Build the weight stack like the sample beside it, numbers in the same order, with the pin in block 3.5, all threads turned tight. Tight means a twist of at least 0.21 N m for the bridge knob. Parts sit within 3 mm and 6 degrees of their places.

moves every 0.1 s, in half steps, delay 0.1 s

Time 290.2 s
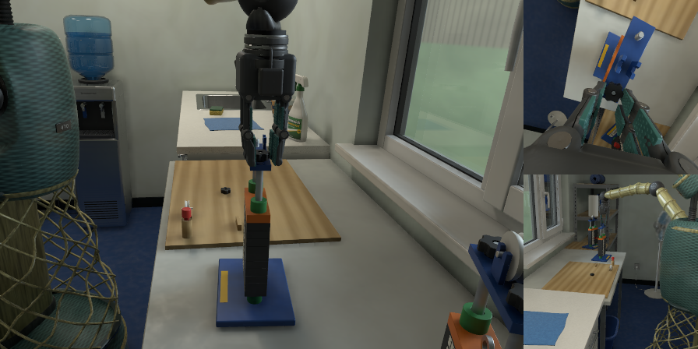C521 R500546400501600501600499498028e386464433

R486498507500614502500e507470549
R488498507500600502500e508476545
R493498504500558502500e506488528
hold
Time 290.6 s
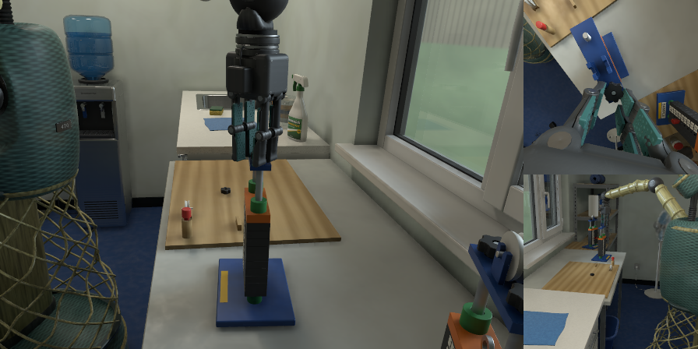C521 R498546401500600500571499429028e387459441

hold
R498498500500500500510
R498498500500500500506
R500498502500498500500
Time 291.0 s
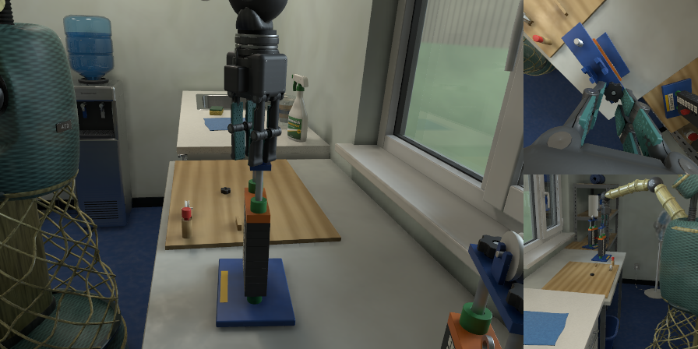C521 R498546401500600500568500427037e387459441

R504500499500464500500
R509500496500420500500
R514500493500394500500
R515500495500388500500e496532454
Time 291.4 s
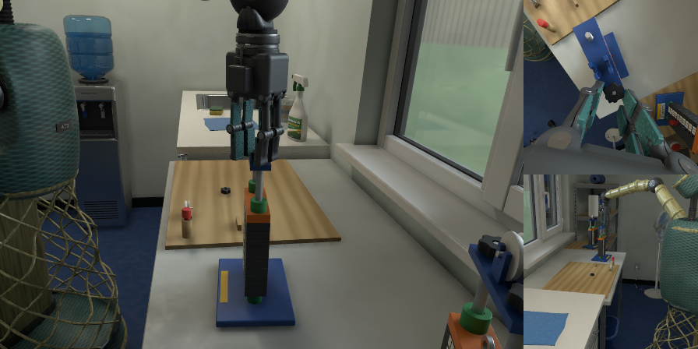C521 R499545401500600500591500458034e386462436

R516502500500386500500e498532454
R516500504498388500500e500530463
R514500509498388500500e501528467
R514498511500388500500e500528471
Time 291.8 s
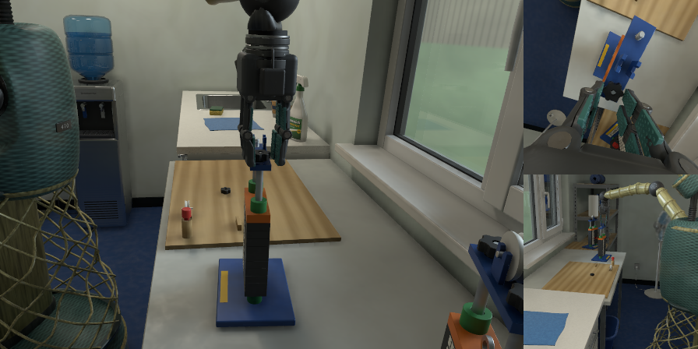C521 R502546401500600500591500541034e386469427

R510498510500404500500e501522478
R504500507500448500500e501512488
R501498504500484500478
R500498502
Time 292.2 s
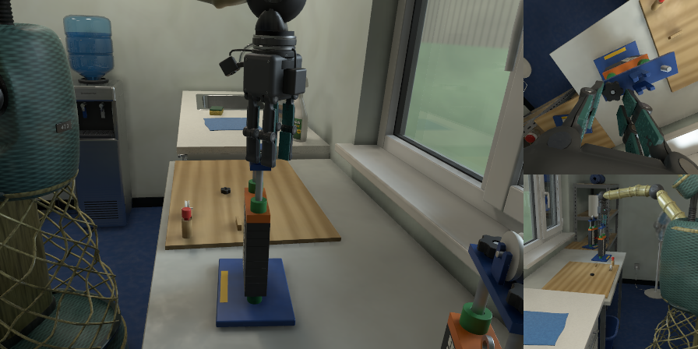C521 R504546402500600500557500582034e386472424

hold
R501500504
R500500502500518500500
R494500499500562500500
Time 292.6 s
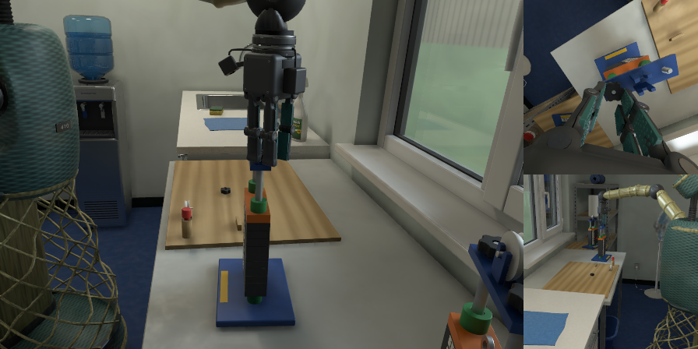C521 R504545402500600500558500582027e386472425

R489500495500598500500
R487500495500612500500e498474526
R484500498500614500500e498474526
R485500501500614500500e500472535
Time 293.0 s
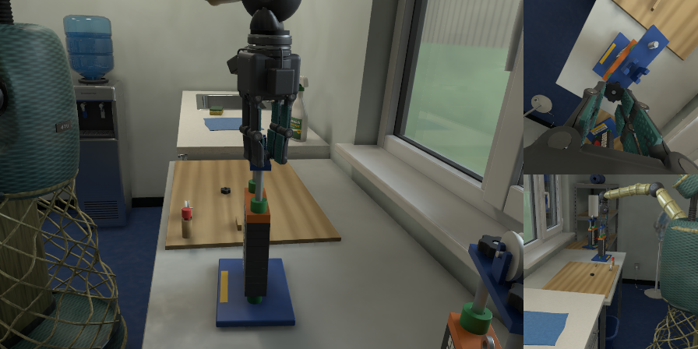C521 R502546400500600500597500526027e386466430

R485500505500616500500e503470542
R486500509500616500500
R488500509500608500500
R492498508500572500500
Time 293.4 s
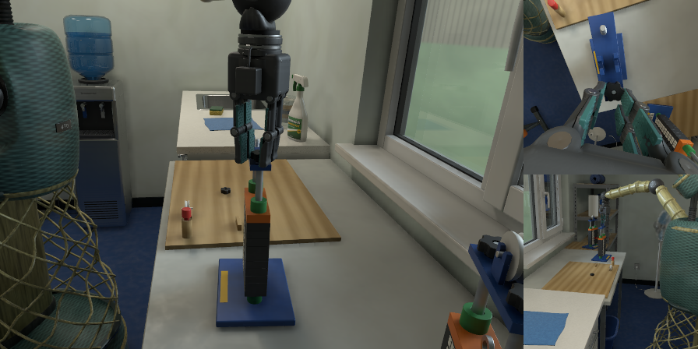C521 R498546401500600500583500444027e387460440

hold
R500498502500504500500
hold
R500498502500500500510
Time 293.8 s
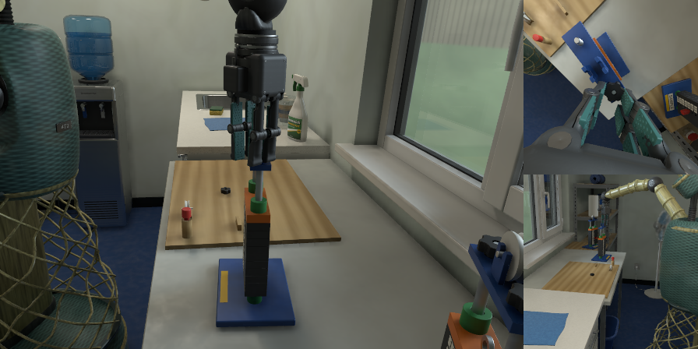C521 R498546401500600500569500427027e387459442

R500498502500500500507
hold
hold
R500500500500494500500
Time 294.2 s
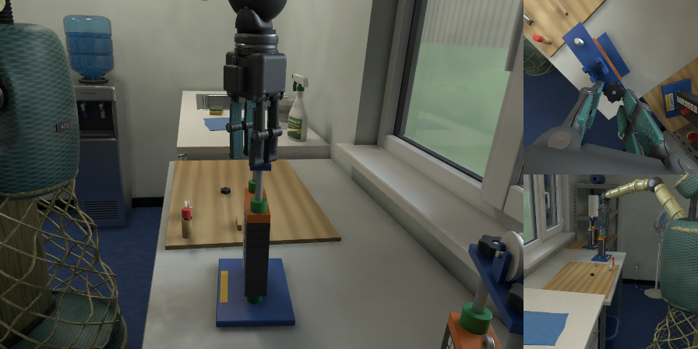C521 R498546401500600500569500427034e387459442

R505500497500462500500
R509500496500422500500e493522459
R512502493500402500500e493528451
R514502493500398500500e498528456
